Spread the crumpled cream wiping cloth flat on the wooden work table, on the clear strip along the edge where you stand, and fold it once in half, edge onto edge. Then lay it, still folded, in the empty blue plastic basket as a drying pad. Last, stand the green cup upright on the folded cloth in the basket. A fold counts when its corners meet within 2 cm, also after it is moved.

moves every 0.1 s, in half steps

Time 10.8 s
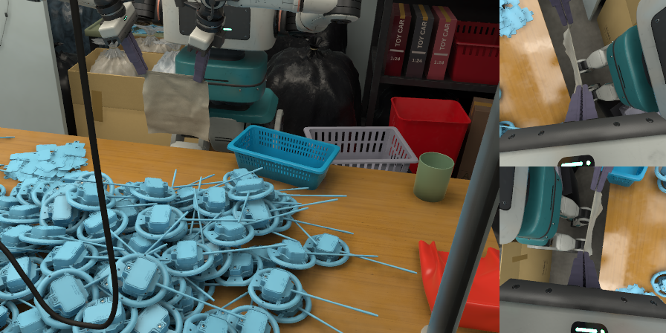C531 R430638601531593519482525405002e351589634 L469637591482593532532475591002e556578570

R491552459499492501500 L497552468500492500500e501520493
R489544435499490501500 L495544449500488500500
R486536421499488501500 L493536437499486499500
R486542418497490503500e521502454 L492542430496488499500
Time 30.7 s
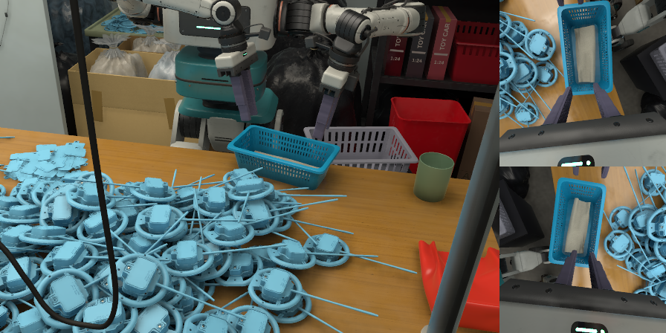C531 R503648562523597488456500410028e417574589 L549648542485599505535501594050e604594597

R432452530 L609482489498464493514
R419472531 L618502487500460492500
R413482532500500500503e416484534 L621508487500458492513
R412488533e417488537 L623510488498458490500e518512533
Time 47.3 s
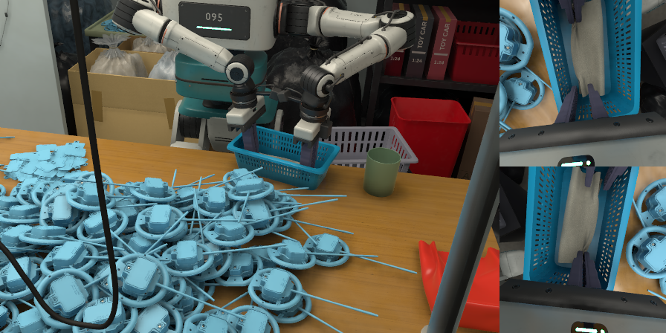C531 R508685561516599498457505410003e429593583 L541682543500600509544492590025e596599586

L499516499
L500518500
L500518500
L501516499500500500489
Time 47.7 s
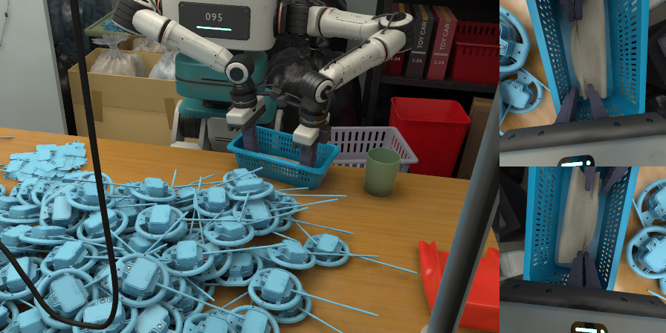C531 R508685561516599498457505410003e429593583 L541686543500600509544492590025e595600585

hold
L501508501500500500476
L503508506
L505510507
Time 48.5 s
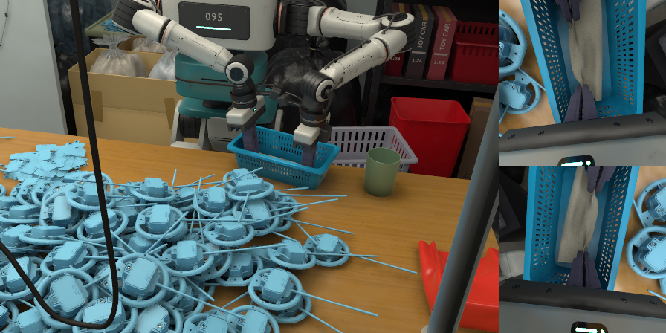C531 R508685561517599497457505410003e429593583 L542686544500600508544493590004e596600586

L504510504503500500500
hold
hold
R497498503 L504500504501500501500
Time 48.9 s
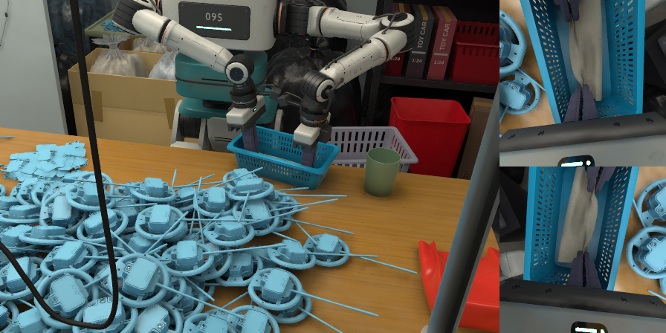C531 R508685561517599498457505410003e429593583 L542686544500600508544492589004e596600586

R500484506500500500500 L505486507500500503500
R503462508497500500500 L506464508497500506500
R506446511496500499500 L506444511495500509500
R509442519496500499500 L511440521496498507500
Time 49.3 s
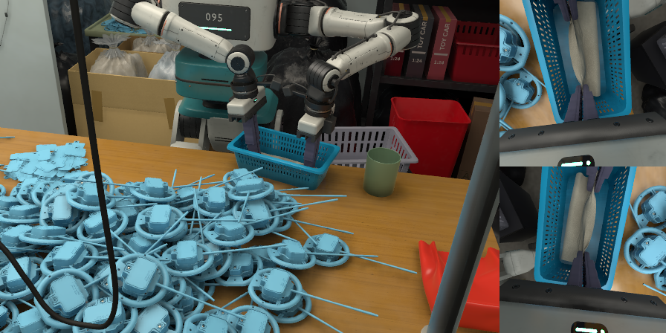C531 R509678563517598496457504410003e428588584 L543678546496600506545496589004e601599591

R514444529496500499500 L514444529497498506500
R517446535 L515446533500500506500
R517448535497502500500 L515450533500500506500
R512462525 L512462528
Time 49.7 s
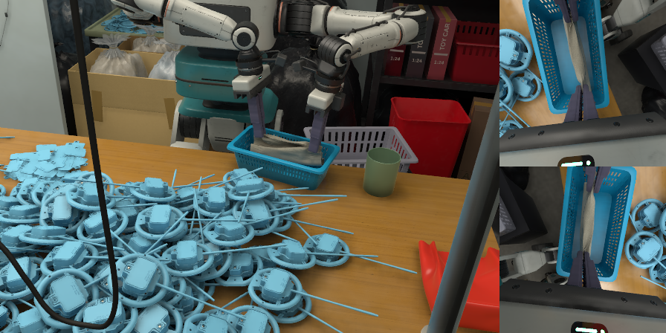C531 R512666570517598493456501410003e429580587 L546666553491600505544500590004e607599601

R508476518497500500500 L509474519499500501500
R503488508
L501498501
hold
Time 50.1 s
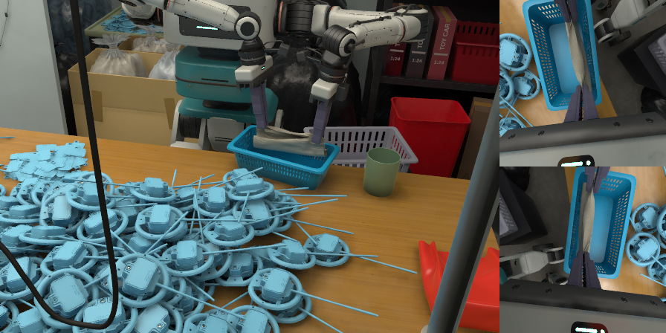C531 R513663572517598491456500410003e429577588 L547663555491599504544500590004e609599604

R500502500
hold
hold
R501506501 L500510500
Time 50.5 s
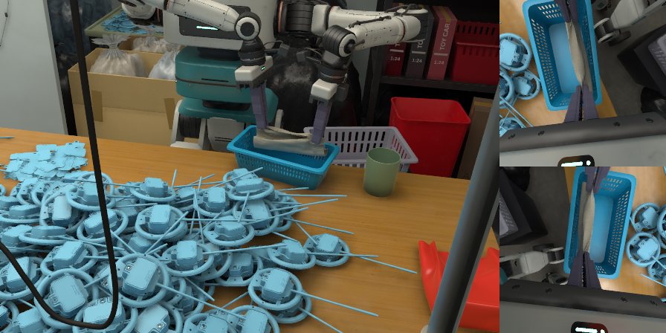C531 R513663572517598492456500410003e429577588 L547663555491599504544500590004e609599603

R503512506 L501520501
R506520508 L502532504
R507524510 L500540503e500504500
R504522504 L495540490e494500489
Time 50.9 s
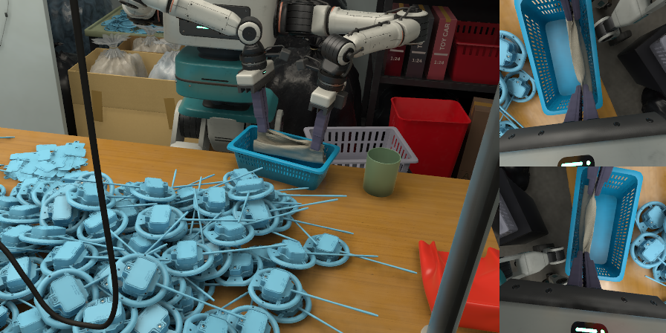C531 R514666574517598492456500410003e431578588 L547668556491599504544500590004e609601604

R500518494 L489530479e489494482
R495514487 L486522471e485494475
R495510485 L486518468e482496472
R497508483 L486522471e483498474
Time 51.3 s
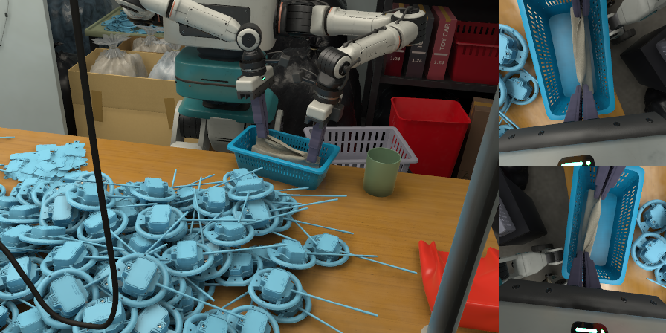C531 R514670572517598492456500410003e431581587 L545675550491599505544500590004e606599598

R498508485 L486524474e485504475
R499508483 L489528479e488504481
R501508484 L494530483
R500508489 L495526487
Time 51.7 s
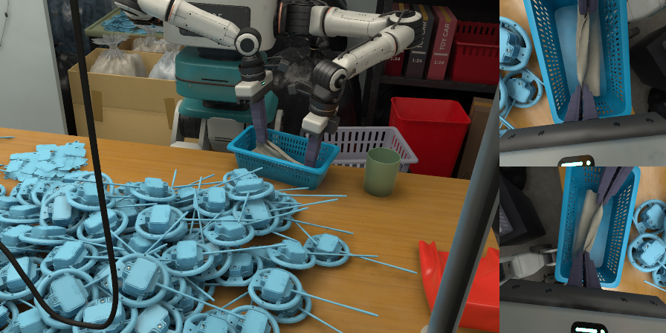C531 R513672568517598492456500410003e431583587 L542681545491599504544500590004e602600593

R500504492 L495520493
R500502494 L498510496
hold
hold
L500500500
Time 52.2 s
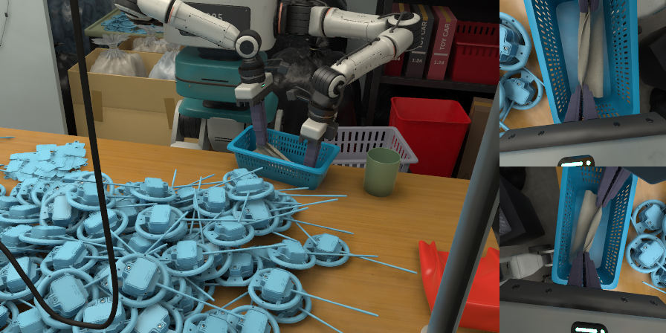C531 R513672567517598492456500410003e431583586 L542684544491599504544500590004e602601592

R499500499
R495504493
R488508486 L499500499
R482514478
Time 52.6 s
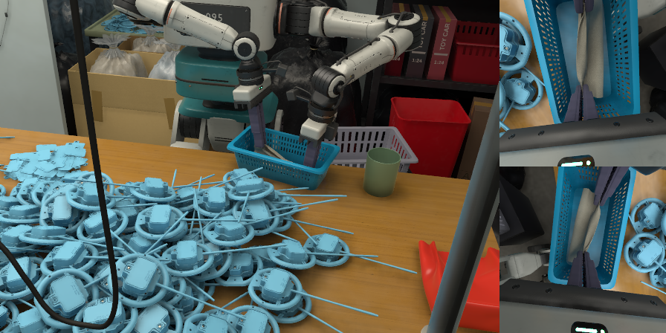C531 R512673565517598492456500410003e430584586 L542684544491599504544500590004e601601592

R478518474 L499500499
R479526475 L500502497
R484530479 L498502496
R488530486 L499504499
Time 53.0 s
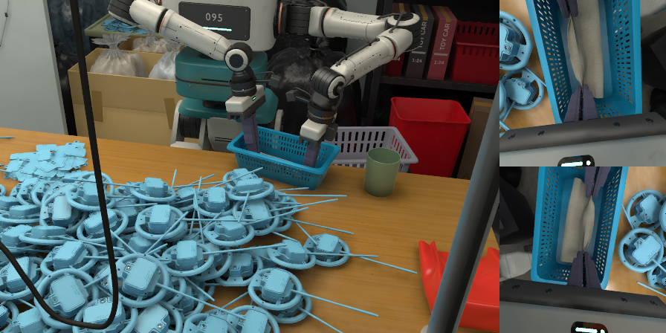C531 R508679560518598492456500410003e427588584 L541684544491599504544500590004e601601592

R491530492 L499504499
R495526493
R497522497 L501502499
R499512499 L500502500
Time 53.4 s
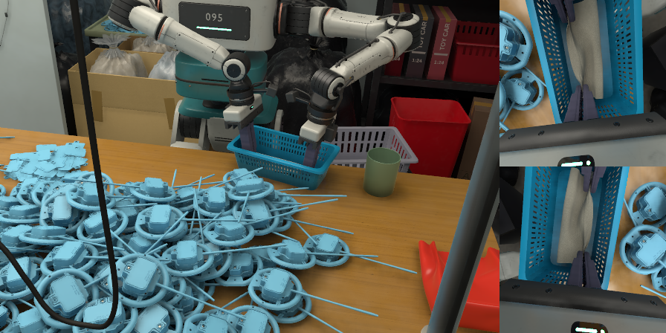C531 R507684559518598492456500410003e427591584 L541685543491599504544500590004e601601591

L500502500
hold
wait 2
R499502499500500500510 L500500497500500500510
R499500499501500501511 L498498496500500500511
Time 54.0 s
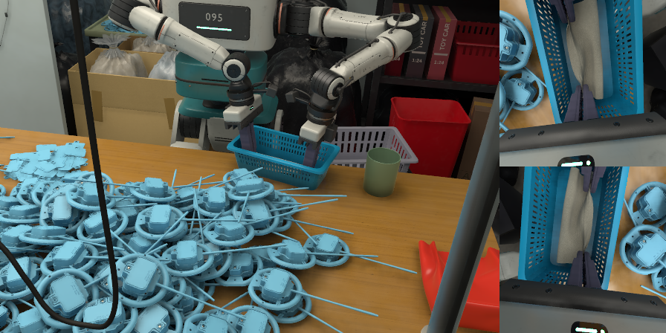C531 R507684559518598492456500410003e427591584 L541685543491599504544500590004e601601591

R499494499502500504500 L498492496500500497500
R499484499503500506515 L498484496498500496510
R501472501 L499472499500500494500
R503468503504498501500 L500466503
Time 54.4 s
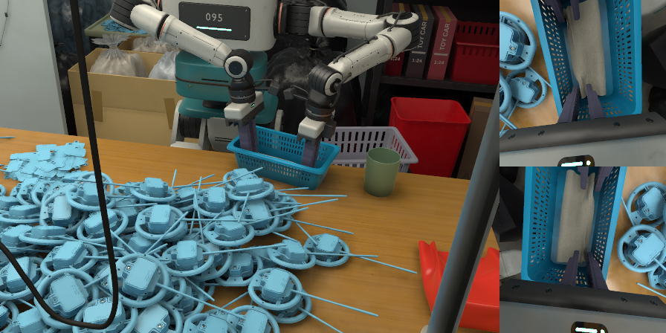C531 R506681559515599493456501410018e428590584 L541681543494600504544499590018e600600590

R503470503506498500500 L500468503503500497500
R500476503504500498500 L503474503504500498500
R500486503 L501486501
L500496500501500499503
